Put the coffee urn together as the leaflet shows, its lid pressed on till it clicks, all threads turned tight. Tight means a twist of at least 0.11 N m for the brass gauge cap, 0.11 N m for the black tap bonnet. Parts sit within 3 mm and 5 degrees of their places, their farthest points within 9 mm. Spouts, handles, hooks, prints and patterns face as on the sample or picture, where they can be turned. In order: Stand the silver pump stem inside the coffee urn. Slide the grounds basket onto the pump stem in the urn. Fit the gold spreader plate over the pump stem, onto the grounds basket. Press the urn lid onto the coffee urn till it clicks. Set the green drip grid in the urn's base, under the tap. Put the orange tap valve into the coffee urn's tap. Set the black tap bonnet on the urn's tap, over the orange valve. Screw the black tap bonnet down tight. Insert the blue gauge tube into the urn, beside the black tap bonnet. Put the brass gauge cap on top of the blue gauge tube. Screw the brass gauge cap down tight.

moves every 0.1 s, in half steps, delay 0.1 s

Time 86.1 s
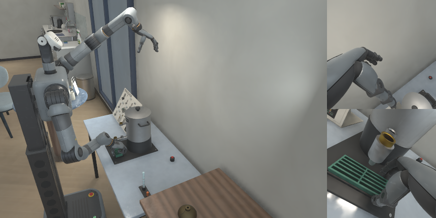C528 R419773579497600507588499548051t517511623i526578625m506577623r487542556e381695480 L472587607500600500408500461096t517513622i529394623m506393625r482393621e379580631

R500504500t500498500i500503500m500504501
Rt500493500i501509500m500511502r500499504
Rt500494500m500513502r500499505
Rt500497500m500515502r500499505
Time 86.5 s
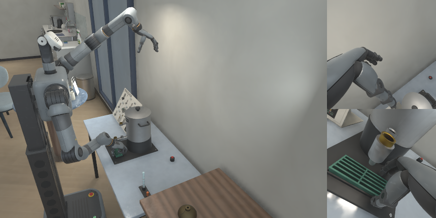C528 R419773579496600507588500548061t517506624i527585625m506582624r487541559e381695480 L472587607500600500408500461096t517513622i529394623m506393625r482393621e379580631

R500500500500500500500m500504500r500499506
R500496500m500498500r500499505
R499480498
R500462496t500504500i500496500r500500502
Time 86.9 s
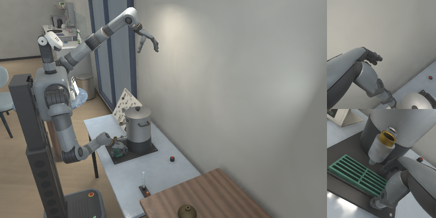C528 R419773579496600507588500548067t517505624i527588625m506590625r487540565e381695480 L473587607500600500408500461096t517513622i529394623m506393625r482393621e379580631

R503446492500502500500t500510500i499491500m500493500
R503438483500506500500t500512500i499488500m500488500
R508434459501510502500t500511500i499488500m500488500e500476452
R513438431503516501500t500510500i499490500m500488500e495466434
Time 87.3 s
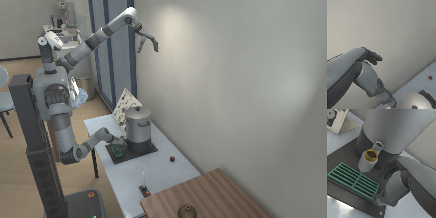C528 R419761576496600508589500545047t517515624i526577625m506580625r487540567e381693476 L473587607500600500408500461096t517513622i529394623m506393625r482393621e379580631

R518448413503520501500t500508500i500495500m500495500
R521460403503522503500t500502500i500497500m500495500
R525468399503524503500t500502500m500497500
R529474398503526501500t500502499i500497499m500497499r500500499e475444434
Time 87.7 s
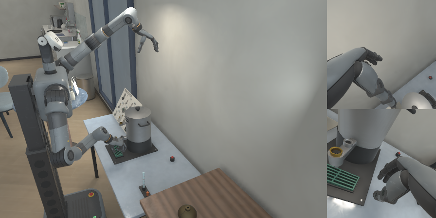C528 R423750557496599511595500532032t517523624i526570625m506571625r487540567e378685461 L473587607500600500408500461096t517513622i529394623m506393625r482393621e379581631

R532480400504528500500t500502500i500499500m500499500r500501500e478442440
R534484400504528500500t500503500i500498500m500498500r500500499e477442447
R539488400504528500500t501507499i500497500m500496499r500500498e475444454
R543488400504530500500t500499500i500501500m500501500r500500501e477448462
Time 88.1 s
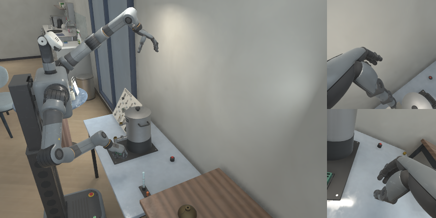C528 R430746536498599515599500512026t517526623i525567624m506568625r487540566e372672448 L473587607500600500408500461096t517513622i529394623m506393625r482393621e379581631

R547492403504530500500m500502500r500500501e482452469
R549494404503530501500t500496501e487458475
R555496406502530499500e489466481
R559498411504530498500e493476488
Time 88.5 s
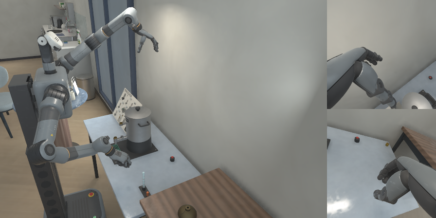C528 R441744515501598519599501490029t517524624i526569625m506569624r487540567e368662440 L473587607500600500408500461096t517513622i529394623m506393625r482393621e379580631

R563502415504528498500e497486493
R567506418504528498500e504496498
R573512424504526498500e512506503
R579518430503526497500e520516511
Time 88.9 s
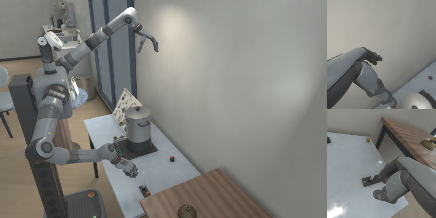C528 R455745496506597521595500469029t517524624i526569625m506569624r487540567e368658438 L473587607500600500408500461096t517513622i529394623m506393625r482393621e379581631

R583526441503524497500
R583538455502522499500
R570554476502518499500
R554562494501514497500
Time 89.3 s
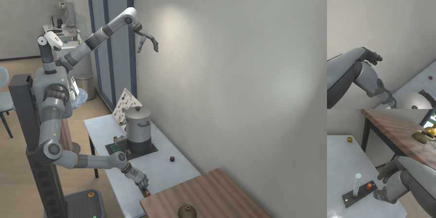C528 R472751485511597522589501454029t517524624i526569625m506569624r487540567e374664442 L473587607500600500408500461096t517513622i529394623m506393625r482393621e379580631

R530554504501510497500
R510538509
R501520506
hold
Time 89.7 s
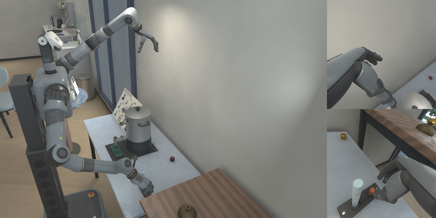C528 R478762485513596523586500449029t517524624i526569625m506569624r487540567e378674451 L473587607500600500408500461096t517513622i529394623m506393625r482393621e379580631

hold
hold
R502514504
R503530507t500505500i500498500m500498500
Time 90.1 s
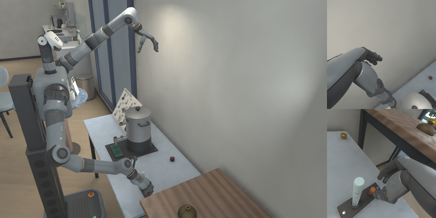C528 R478762485514596523586500449029t517524624i526569625m506569624r487540567e378675451 L473587607500600500408500461096t517513622i529394623m506393625r482393621e379580631

R505536511t500507500i500495500m500496500e512520521
R507536510m500496500
R506532508t500506500i500495500m500496500
R502528505t500505500i500495500m500496500
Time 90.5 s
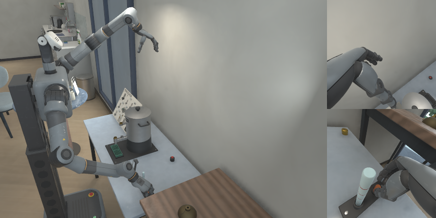C528 R479770487513597523586500449018t517531624i525564625m506566624r487540567e380679456 L473587607500600500408500461096t517513622i529394623m506393625r482393621e379580631

R502514504t500505500i500495500m500496500
R500504500t500505500i500495500m500495500
Rt500500499i500499500m500495500
Rt500500499m500495500
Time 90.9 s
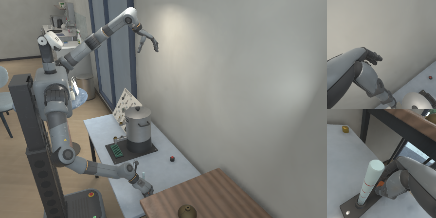C528 R480772488514596523586500449010t517534625i525560625m506561625r487540567e380682458 L473587607500600500408500461096t517513622i529394623m506393625r482393621e379580631

Rt500507498i500497499m500500499
Rt500510498i500496499m500500499r500500498
Rt500508498i500497499r500500497
R500492500r500500497e502492499 L498492501e500492500
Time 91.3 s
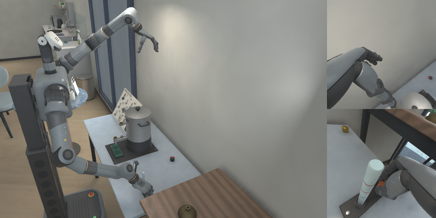C528 R480773488514596523586500449009t517535624i525559625m506561624r487540565e380682458 L473587607500600500408500461096t517513622i529394623m506393625r482393621e379580631

R500478500t501506499m500498499r500500497e502476499 L500476500e500478500
R500462500r500501498e500462500 L500460500e501462497
R500450500e498454496 L499450498e501454493
R500446500e500452496 L497448499e500454491
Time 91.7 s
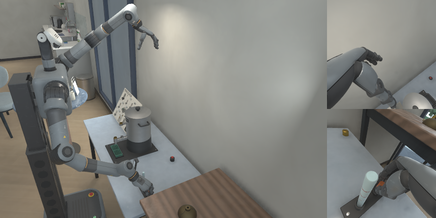C528 R480767488514596523586500449009t517535624i525560625m506561624r487541562e380677458 L473581607500600500408500461096t517513622i529394623m506393625r482393621e379576630

R500452500e501456497 L498454501e500456496
R500458500e500458500 L500458500e499458498
R500462500e499460503 L501462502e501460502
R500460500e501460502 L500460500e501460502
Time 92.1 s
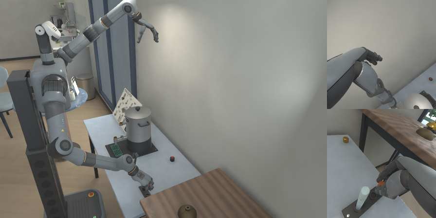C528 R480756488514596522586500449009t517535624i525560625m506561624r487541562e380668457 L473570607500600500408500461096t517513622i529394623m506393625r482393621e379566629

R498458501e500458500 L500458500e500458500
R498462501r500500499e502460504 L498462501e499458503
R500474500e501468508 L498474501e500466511
Ri500496499
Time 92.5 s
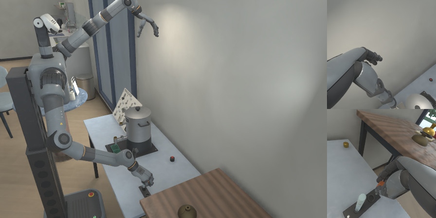C528 R480748488514596523586500449009t517535624i525560625m506561624r487541561e380659457 L473562607500600500408500461096t517513622i529394623m506393625r482393621e379558630

R500498500t501507498 L501498502
Rm500497499r500500499
hold
hold
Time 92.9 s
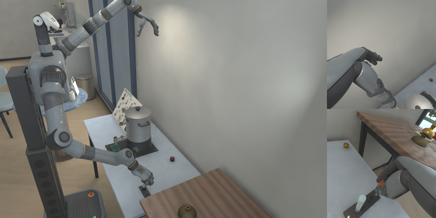C528 R480748488514596523586500449009t517535624i525559625m506561624r487541560e380657458 L473562607500600500408500461096t517513622i529394623m506393625r482393621e379556631

R498482501
R495460504500498500500
R490436511500496500500
R480422524500494500500
